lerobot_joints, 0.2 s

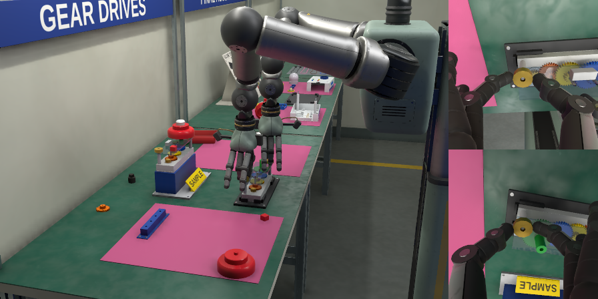R joints 103 23 -112 121 -70 2 82, 406 -80 85, 0 0 -100, -25 97 0, 23, tips 0 -21 145, 23 84 143, 0 19 147, -23 78 145. L joints 110 21 -122 115 -60 7 -97, 448 89 85, 0 0 -100, -14 -99 0, 23, tips 0 21 145, 23 -84 143, 0 -20 147, -23 -80 144. Torso joints 718. Base. Camera 114 1469 642, 26 -91 -32, -96 -27 -1
{"right_j1.pos": 103.1, "right_j2.pos": 22.8, "right_j3.pos": -112.0, "right_j4.pos": 121.5, "right_j5.pos": -69.6, "right_j6.pos": 1.5, "right_j7.pos": 82.0, "right_grip.pos": 18, "right_thumb_x.pos": 0.0, "right_thumb_y.pos": -21.4, "right_thumb_z.pos": 144.7, "right_index_x.pos": 23.0, "right_index_y.pos": 84.2, "right_index_z.pos": 143.0, "right_middle_x.pos": 0.0, "right_middle_y.pos": 19.3, "right_middle_z.pos": 146.6, "right_ring_x.pos": -23.0, "right_ring_y.pos": 78.5, "right_ring_z.pos": 144.9, "left_j1.pos": 110.4, "left_j2.pos": 20.7, "left_j3.pos": -122.2, "left_j4.pos": 115.1, "left_j5.pos": -59.9, "left_j6.pos": 7.3, "left_j7.pos": -97.1, "left_grip.pos": 18, "left_thumb_x.pos": 0.0, "left_thumb_y.pos": 20.8, "left_thumb_z.pos": 145.1, "left_index_x.pos": 23.0, "left_index_y.pos": -84.0, "left_index_z.pos": 142.5, "left_middle_x.pos": 0.0, "left_middle_y.pos": -19.8, "left_middle_z.pos": 147.2, "left_ring_x.pos": -23.0, "left_ring_y.pos": -80.2, "left_ring_z.pos": 144.4, "t1.pos": 717.9, "forward.pos": 0.0, "left.pos": 0.0, "turn_left.pos": 0.0}

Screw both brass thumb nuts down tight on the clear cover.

{"right_j1.pos": 105.1, "right_j2.pos": 22.1, "right_j3.pos": -114.3, "right_j4.pos": 121.7, "right_j5.pos": -67.3, "right_j6.pos": 2.3, "right_j7.pos": 57.5, "right_grip.pos": 22, "right_thumb_x.pos": 0.0, "right_thumb_y.pos": -24.4, "right_thumb_z.pos": 144.7, "right_index_x.pos": 23.0, "right_index_y.pos": 87.2, "right_index_z.pos": 141.0, "right_middle_x.pos": 0.0, "right_middle_y.pos": 22.3, "right_middle_z.pos": 146.6, "right_ring_x.pos": -23.0, "right_ring_y.pos": 83.5, "right_ring_z.pos": 142.9, "left_j1.pos": 108.5, "left_j2.pos": 21.8, "left_j3.pos": -120.0, "left_j4.pos": 114.9, "left_j5.pos": -62.2, "left_j6.pos": 6.4, "left_j7.pos": -72.4, "left_grip.pos": 21, "left_thumb_x.pos": 0.0, "left_thumb_y.pos": 23.8, "left_thumb_z.pos": 145.1, "left_index_x.pos": 23.0, "left_index_y.pos": -85.0, "left_index_z.pos": 142.6, "left_middle_x.pos": 0.0, "left_middle_y.pos": -21.8, "left_middle_z.pos": 147.2, "left_ring_x.pos": -23.0, "left_ring_y.pos": -80.1, "left_ring_z.pos": 144.5, "t1.pos": 717.9, "forward.pos": 0.0, "left.pos": 0.0, "turn_left.pos": 0.0}
